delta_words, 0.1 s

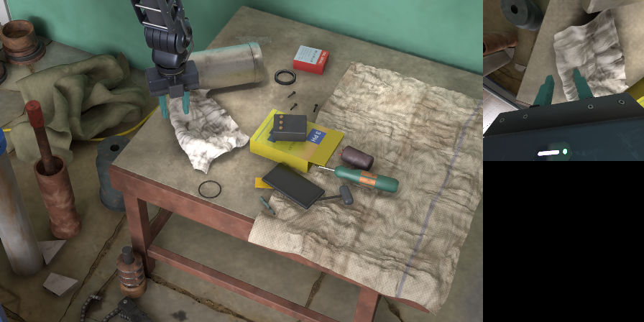R -150 1187 1247, 0 100 0, 96 0 28, 38. Camera 1246, 0 74 68, 100 0 0

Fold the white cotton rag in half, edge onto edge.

R down 12
